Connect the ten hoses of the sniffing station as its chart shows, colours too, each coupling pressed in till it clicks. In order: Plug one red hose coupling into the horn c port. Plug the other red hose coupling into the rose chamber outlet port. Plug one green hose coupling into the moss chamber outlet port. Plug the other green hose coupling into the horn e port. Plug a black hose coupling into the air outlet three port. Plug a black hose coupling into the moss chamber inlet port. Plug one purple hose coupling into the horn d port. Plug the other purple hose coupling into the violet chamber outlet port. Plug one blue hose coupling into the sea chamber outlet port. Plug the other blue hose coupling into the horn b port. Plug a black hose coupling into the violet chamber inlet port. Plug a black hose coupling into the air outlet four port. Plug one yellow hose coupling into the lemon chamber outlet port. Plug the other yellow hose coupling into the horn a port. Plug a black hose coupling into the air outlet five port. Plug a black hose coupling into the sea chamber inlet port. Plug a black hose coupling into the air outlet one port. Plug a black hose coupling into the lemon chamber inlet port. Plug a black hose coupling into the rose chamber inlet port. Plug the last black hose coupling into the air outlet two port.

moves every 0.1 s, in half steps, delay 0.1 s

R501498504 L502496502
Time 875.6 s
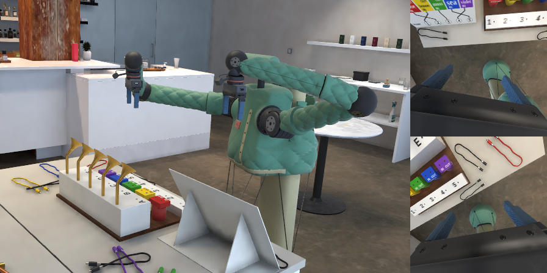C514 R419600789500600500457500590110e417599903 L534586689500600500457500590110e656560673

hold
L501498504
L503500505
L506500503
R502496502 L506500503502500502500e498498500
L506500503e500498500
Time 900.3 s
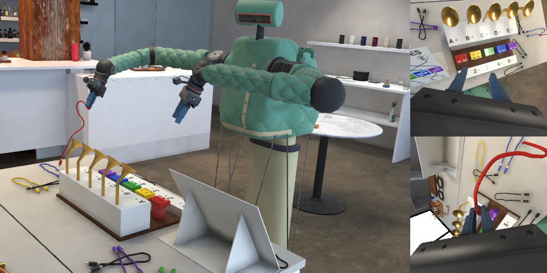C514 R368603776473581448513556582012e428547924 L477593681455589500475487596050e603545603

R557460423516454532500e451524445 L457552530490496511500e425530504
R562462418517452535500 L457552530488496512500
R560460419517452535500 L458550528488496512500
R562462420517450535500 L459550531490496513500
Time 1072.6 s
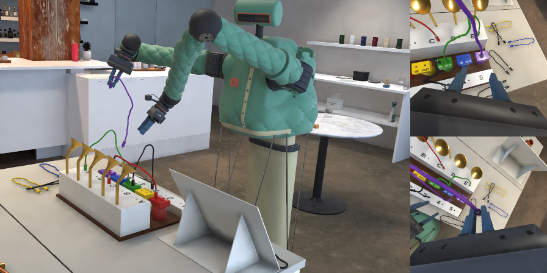C514 R399572752464588469407464507012e405541892 L435621742439577481470500595050e505498663

hold
hold
hold
hold
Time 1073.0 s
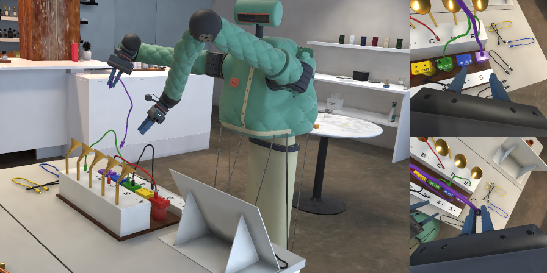C514 R399572752464588469407464507012e405541892 L435621742439577481470500595050e505498663

hold
hold
hold
hold
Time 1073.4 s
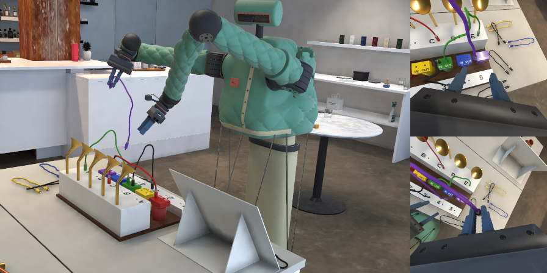C514 R399572752464588469407464507012e405541892 L435621742439577481470500595050e505498663

hold
hold
hold
hold
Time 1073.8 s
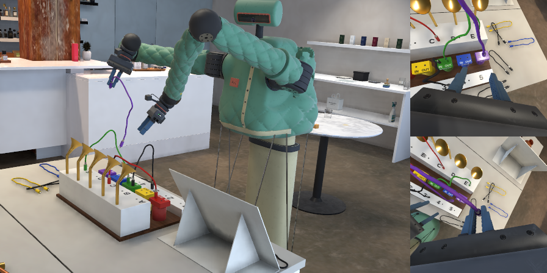C514 R399572752464588469407464507012e405541892 L435621742439577481470500595050e505498663

hold
hold
hold
hold
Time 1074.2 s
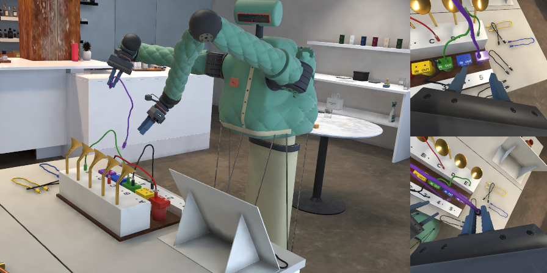C514 R399572752464588469407464507012e405541892 L435621742439577481470500595050e505498663

hold
hold
hold
hold
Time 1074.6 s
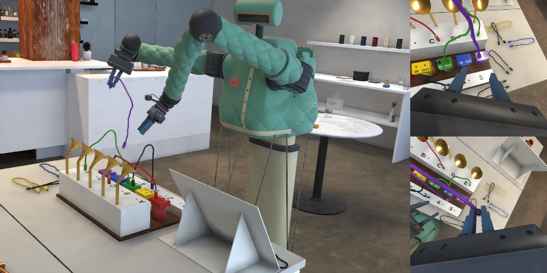C514 R399572752464588469407464507012e405541892 L435621742439577481470500595050e505498663

hold
hold
hold
hold
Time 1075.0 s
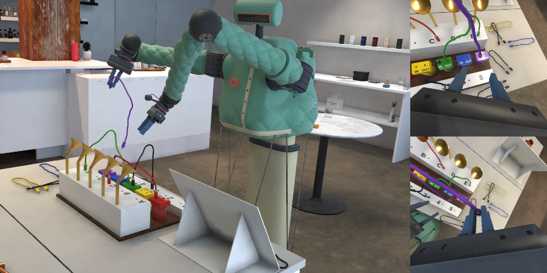C514 R399572752464588469407464507012e405541892 L435621742439577481470500595050e505498663

hold
hold
hold
hold
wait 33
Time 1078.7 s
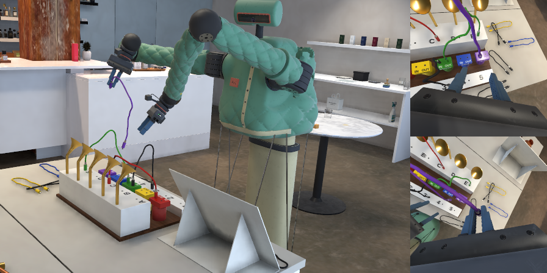C514 R399572752464588469407464507012e405541892 L435621742439577481470500595050e505498663

hold
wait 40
L500500500499498504500
L496506499501494506500
L492514499503490510500
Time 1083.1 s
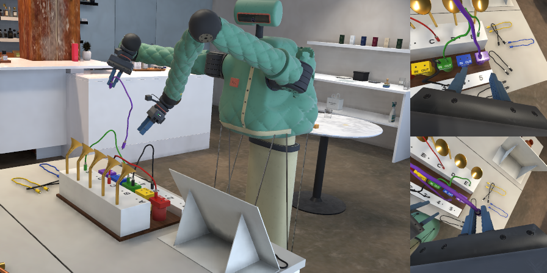C514 R399572752464588469407464507012e405541892 L435622742438576480469500595050e504498663

L488518498504488515500
L482526499503484521500
L478530499505480525500
L476534499506478527500
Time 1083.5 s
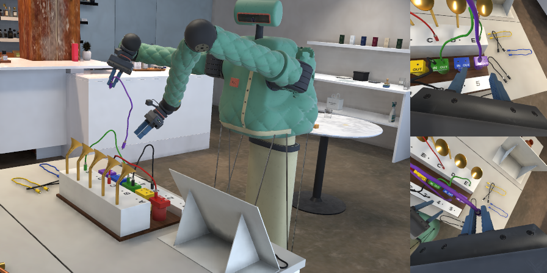C514 R399572752464588469407464507012e405541892 L431627742432569476460493592050e501507662

L472534496505478525500
L471532492503482521500
L471524490503486519500
L472514486502490512500
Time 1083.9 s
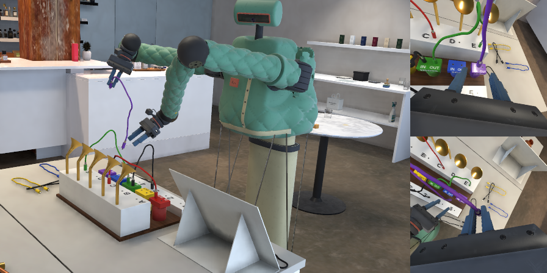C514 R399572752464588469407464507012e405541892 L424634740426559468450483585050e495522664

L474510484501494506500
L478504485
L482502485e497504504
L489500490
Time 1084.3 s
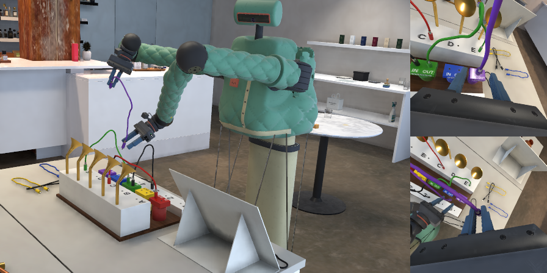C514 R399572752464588469407464507012e405541892 L419636737425556465447480583050e494527664

L493498493
hold
hold
hold
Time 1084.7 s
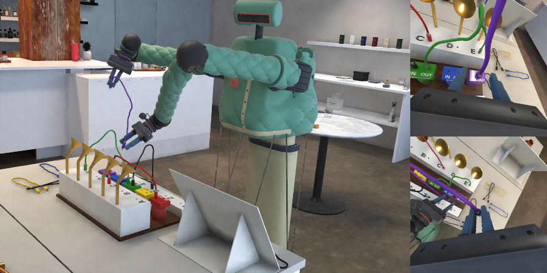C514 R399572752464588469407464507012e405541892 L417637736425556466447480583050e494526664

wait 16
L502496500500500502460
L502496500500500502460
L504498501500500500460
L504498501500500500460
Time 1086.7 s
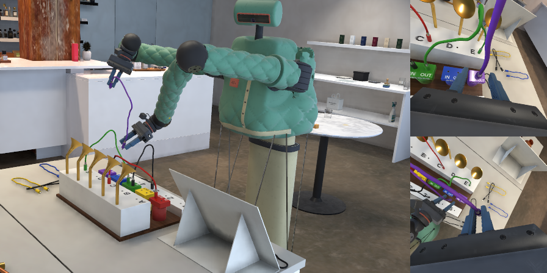C514 R399572752464588469407464507012e405541892 L417636736424556465448480583036e494526664

L504496501500500500475
hold
hold
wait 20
R501498496500502500500 L501498494500498498500
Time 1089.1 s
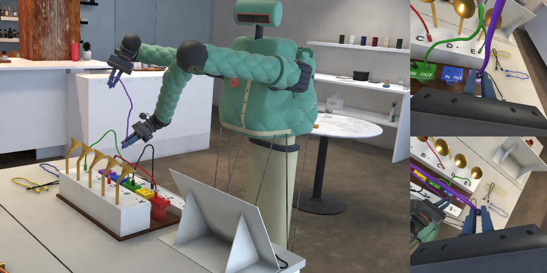C514 R399572752464588469407464507012e405541892 L417636736424556465447480583013e494526664

R499502494 L498498488501494494500
R494508487498506500500 L493498477501490490500
R486516482496508497500 L488500468502486484500
R481522477494510497500 L484500455503478478500
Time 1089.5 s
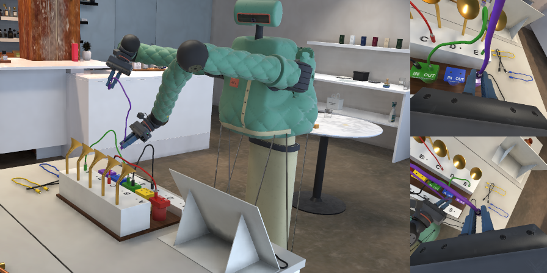C514 R398574750463588470407464510012e404541891 L416637733429560462443482580013e495525664

R475526474494510497500 L479498445502472472500
R476526470494510497500 L478500442502474472500
R474528468494510499500 L476506442501476476500
R474530468496510499500e486510472 L474514442501482482500
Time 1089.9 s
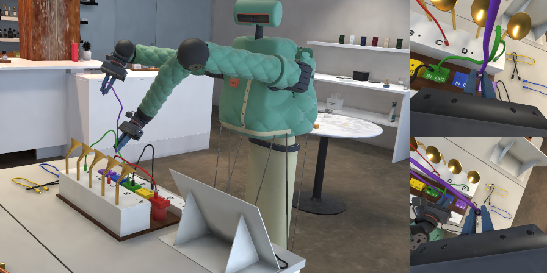C514 R392580745463588469407467518012e402543887 L411638722449572452427493568013e496524663

R472532468496510499500e486506470 L470520443500486488500
R472530466496508501500 L466530443501492492500
R472530468496506501500 L463538444501496496500
R474528470497504504500 L465542447
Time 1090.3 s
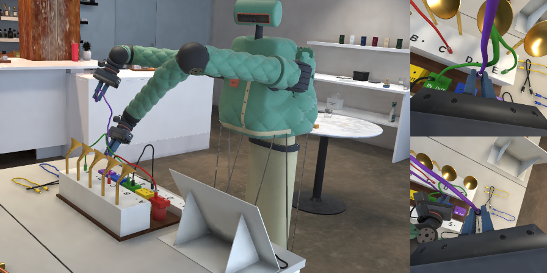C514 R385587738461587469409468525012e399544881 L404643710460576449421500561013e496527662

R476526472497504504500 L466542451
R481520475497504504500 L475534464
R483518479 L481526475
R490512486498502502500 L490516484
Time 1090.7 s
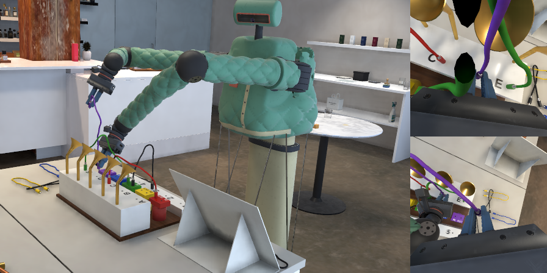C514 R380593732459586469410466528012e397547876 L396652701460576448421500561013e495534661

R495504493 L495510491
R501498496
hold
L504496499
hold
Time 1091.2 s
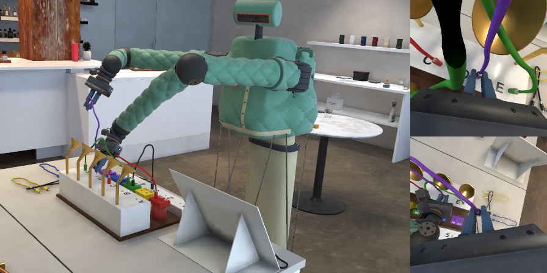C514 R378595731458585469410466529012e397548874 L395654700460576449421500561013e495537661

hold
hold
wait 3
L502498500
L504502501
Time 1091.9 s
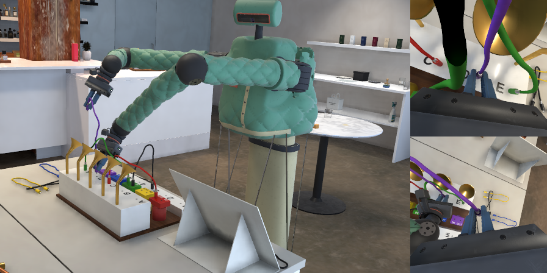C514 R378595731458585469410466529012e397548874 L395654699460576448421500561013e495537661

L504506501498500502500
L504508501
L504508501
L504508501
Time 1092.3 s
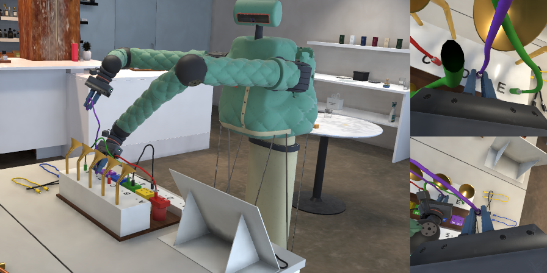C514 R378595731458585469410466529012e397548874 L395656700459575448421500561013e495538662

L504508501
L504510499
L502510500
L502512500
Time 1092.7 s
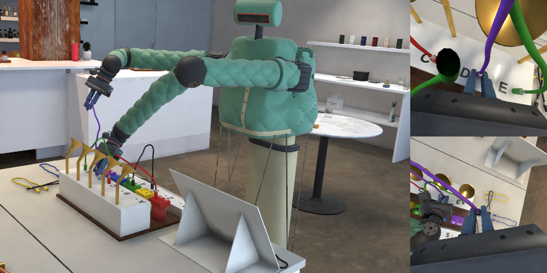C514 R378595731458585469410466529012e397548874 L396658699459575447421500561013e494539662

L502514500
L502516500
L502516500502500500500
L502506500
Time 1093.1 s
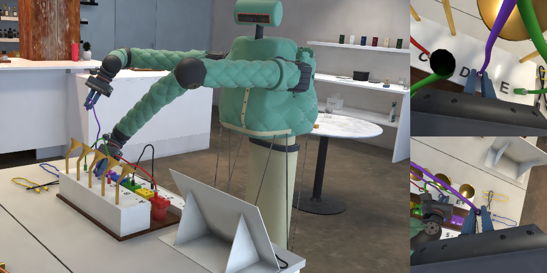C514 R378595731458585469410466529012e397548874 L396660699459574447421500561013e494541662

L502500500
L502496500
hold
hold
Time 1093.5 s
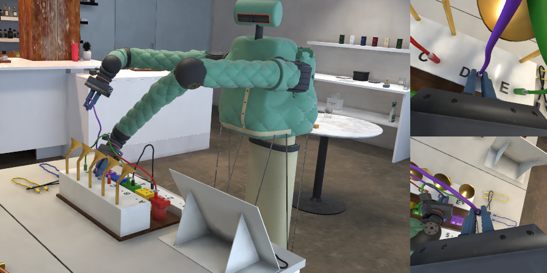C514 R378595731458585469410466529012e397548874 L396660699460575447421500561013e494541662

L502498500
hold
hold
hold
hold
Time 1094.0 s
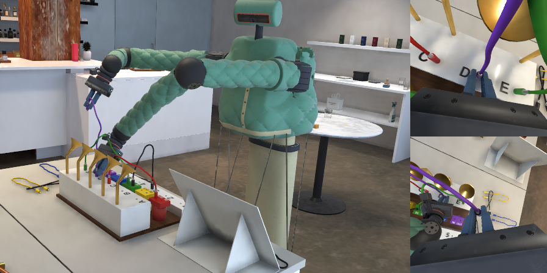C514 R378595731458585469410466529012e397548874 L396660699459575447421500561013e494541662

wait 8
L502498500500500500515
L502496500500500500510
L504494503
L506484503
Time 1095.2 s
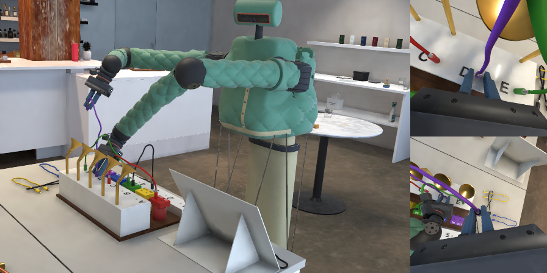C514 R378595731458585469410466529012e397548874 L395660700460575447421500561028e494541662

L509476507
L512464512
L518456519
R506502503 L523448523
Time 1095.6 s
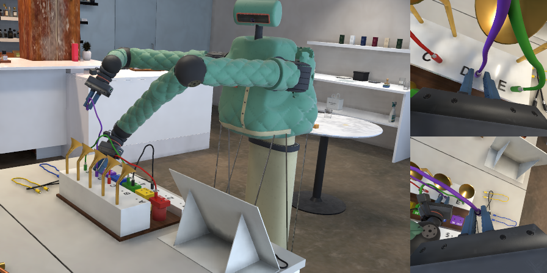C514 R378595731458585469410466529012e397548874 L397656701459575447421500561023e494538662

R509510505498500500500 L528446532
R515524510494502497500 L535446541
R520538515490504497500 L541446550e496470512
R529558522487504494500 L549452555e494472515
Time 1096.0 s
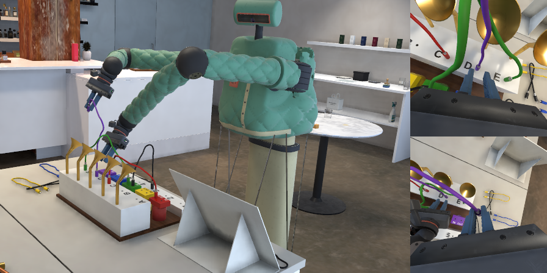C514 R379598732458585468410467530012e397549876 L402645707459575447421500561023e496530662

R539574528483504494500 L558456559e494476515
R540584534481506491500 L573464557e499478508
R542584534481506491500 L586474552
R542586532481504489500 L595486542
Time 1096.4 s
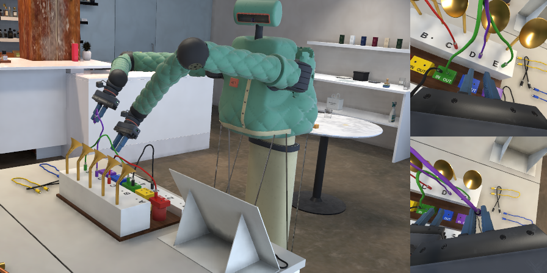C514 R386612738461583460410475536012e401554885 L413637719459575448421500561023e496522663

R544594534481504489500 L604498537
R544592534481506489500 L608506533
R542586532483506490500 L609508531
R535582523483504490500e514520518 L604508521
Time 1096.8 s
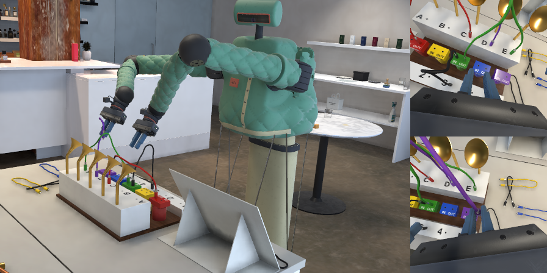C514 R394631744465580451410487542012e407560895 L433636727459575448421500561023e497520663

R526580514485504492500 L598510508
R514572498489502494500 L590512488
R504562482493502495500 L581512471
R492548469 L565512457
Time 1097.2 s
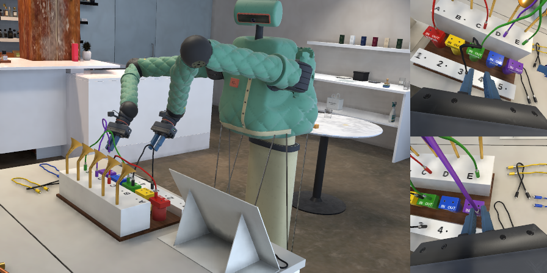C514 R399648747468576444411497546012e409565897 L453638730459575447421500561023e498521660

R487542464 L555510455
R487532466 L537506463
R489522476 L523502479
R494514487 L511500491
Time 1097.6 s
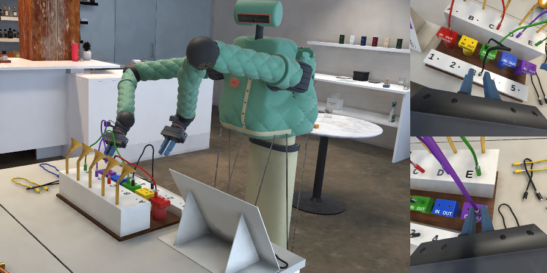C514 R396658741469576443411499546012e406571890 L464640721459575448421500561023e504521653

R497508492 L506498499
hold
hold
hold
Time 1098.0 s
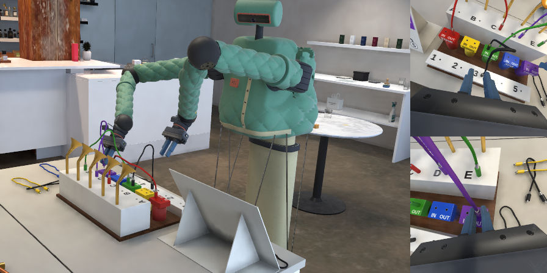C514 R395660738469576443411499546012e405573887 L465640720459575447421500561023e505521652

hold
hold
hold
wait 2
R504500501496500501500
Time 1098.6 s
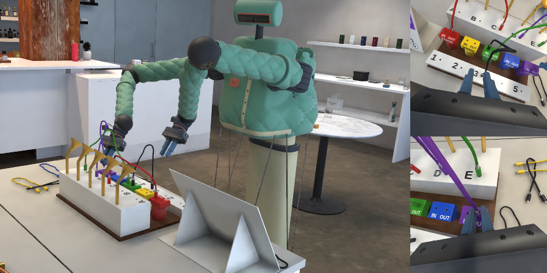C514 R395660738469576443411499546012e405573887 L465641720460575447421500561023e505521652

R504504501494500501500
R506506501492500501500
R506506501492500501500
R504506501
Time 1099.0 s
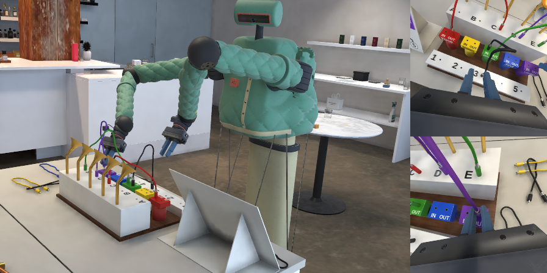C514 R395661738469574440411500546012e406574888 L465641720460575447421500561023e505521652

R502508500498500502500
R502506498
R504506501
R502506500
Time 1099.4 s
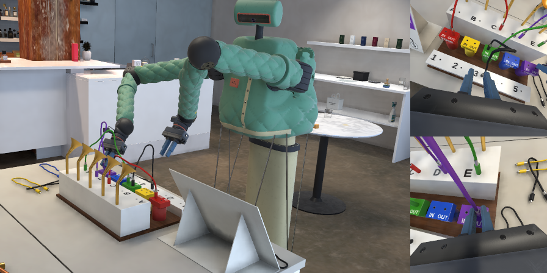C514 R395664739468572438411501546012e406575889 L465641720460575447421500561023e505521652

R502510500
R502510500
R502514500
R502516500
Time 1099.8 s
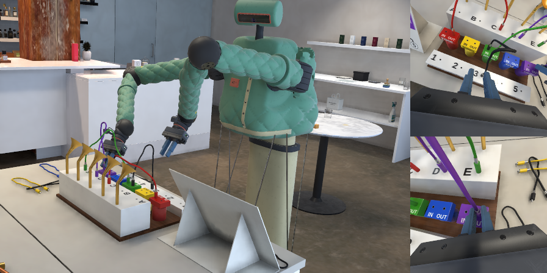C514 R395665739468572438411501546012e406576889 L465640720460575447421500561023e505521652

R502516500
R502506500
R502502500
R502496500
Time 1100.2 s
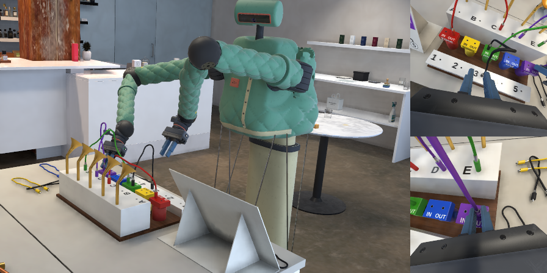C514 R395666739468571438411501546012e406577888 L465641720460575447421500561023e505522652

hold
hold
hold
hold
hold
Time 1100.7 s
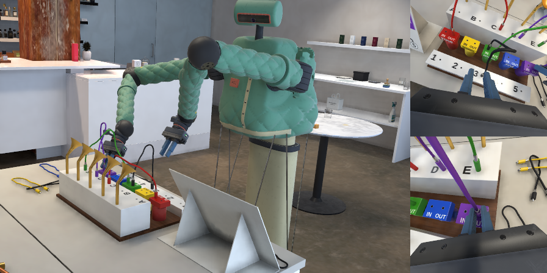C514 R395666739468572438411501546012e406576888 L465640720460575447421500561023e505521652

hold
R502496500500500500515
R502496500500500500511
R504494501
R506486503
R507478507
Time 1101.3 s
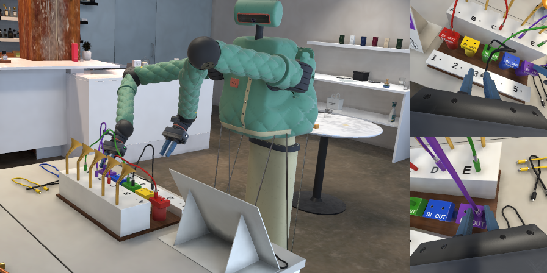C514 R395666739469572438411501546023e406576889 L465640720460575447421500561023e505521652

R511466512
R514458516e502478512
R516450527e507470523
R519446535e512468530
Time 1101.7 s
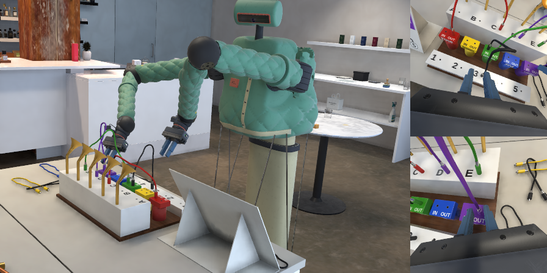C514 R397660741469572438411501546023e407573892 L465640720460575447421500561023e505521652

R525446540502500500500
R524448542504500499500
R524452542509500495500
R521452535515500492500
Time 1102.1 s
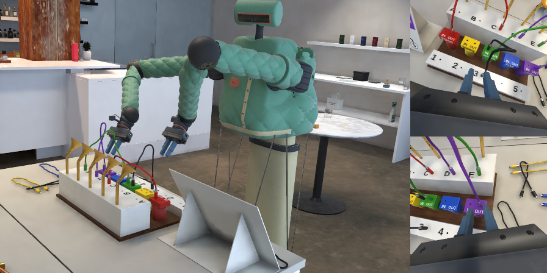C514 R401649749469573439411500546023e411566900 L465640720460575447421500561023e505521652

R513454522522500489500
R506454513528500486500
R503456506530500484500
R502458502530500484500
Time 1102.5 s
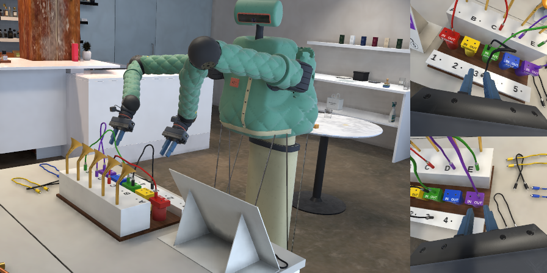C514 R403640754474583450412500547023e411560903 L465640720460575447421500561023e505521652

R504462501528500486500
R504470501524500489500
R502478500515500492500
R502484500509500495500
